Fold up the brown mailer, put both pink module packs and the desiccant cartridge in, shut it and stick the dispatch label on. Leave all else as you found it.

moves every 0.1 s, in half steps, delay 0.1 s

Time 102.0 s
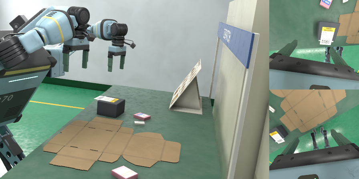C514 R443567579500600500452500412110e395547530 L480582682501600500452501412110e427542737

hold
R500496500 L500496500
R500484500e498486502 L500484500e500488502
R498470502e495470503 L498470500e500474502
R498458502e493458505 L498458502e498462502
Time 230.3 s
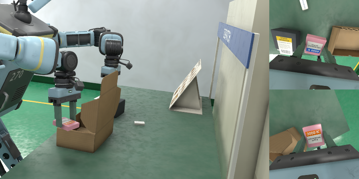C514 R443601518509599493453498412058e394529461 L473599616502600501464502407058e460541689

R462492607502476500500e568466547 L466510379493484493500e531496390
R487500591500482498500e573476552 L482522378497488495500
R505504564500486498500e556482544 L491528384497494495500
R509504535502492498500e530492524 L496528409496496497500
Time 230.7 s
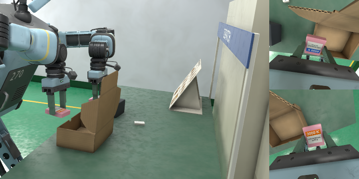C514 R437600538511599495467499406058e408523471 L467602591508600499474501403058e465542664

L498520438
L500510469
hold
L502500500
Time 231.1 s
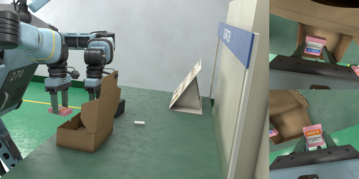C514 R437600540512599496469500405058e409523472 L467605579509600498476500403058e466544656

hold
hold
hold
L504526501
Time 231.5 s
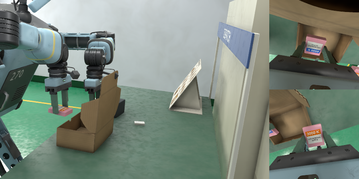C514 R438600540512599496469500405058e409523472 L467606579509600498476500403058e466544657

L508554500
L513578498
L513588497
L509580498e498540487
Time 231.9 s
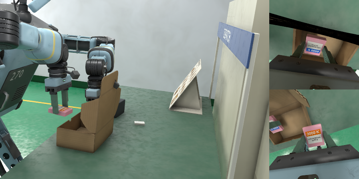C514 R438600540511599496469500405058e409523472 L469621579508600498476500403058e466553655

L506558499
L504544501
L500534500500498500510
L500518500
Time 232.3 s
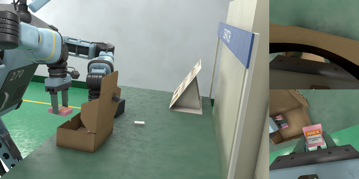C514 R438600541512599496469500405058e409523472 L470632579508600498476500403064e465559654

L500506500
hold
hold
hold
L500496500
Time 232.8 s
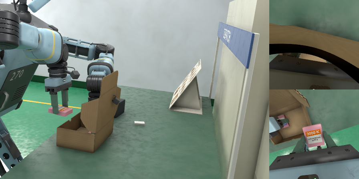C514 R438600540511599496469500405058e409523472 L470633579508600498477500403068e465559654

L498478500
L496454501
L491426502e504454509
R501498504 L490408508500500500497e503444515
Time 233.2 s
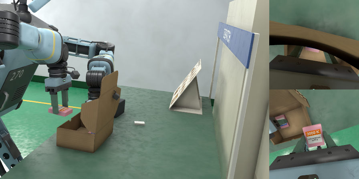C514 R438600540511599496469500405058e409523472 L469624579509600498477500403068e466554655

R507498516 L496408528e501446537
R518500532498498498500 L505420556502498500497
R541508547498496498500 L517444587502496500500
R564514554499492496500 L527464608500494502500
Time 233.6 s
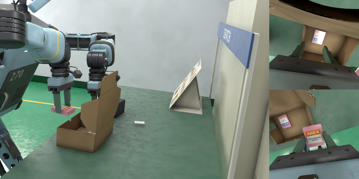C514 R442601547513599496470500405058e416522478 L470606590509600498478500402062e465544667

R577522551499490494500 L533478617500490502500e477486612
R578526538499492494500 L538482616500488500500
R562522525499494496500 L545484611500486500500
R544516515e521510525 L556490607499482504497
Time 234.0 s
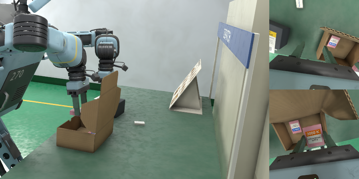C514 R458606556516599496476499403058e426526489 L478602616509600498486499401062e459542692

R523508507e508500510 L573504592501480506500
R506502501500500498500 L588522571501480506500
L598542540503482507500
L602560513503484507500e526528452
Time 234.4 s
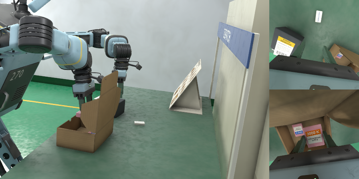C514 R460607557517598496477500403058e427526491 L496606632504600499501499400059e456546698

L598568491503490505500e532530433
L589568484502494502500e532534425
L569556483500496502500
L546538487500498500500
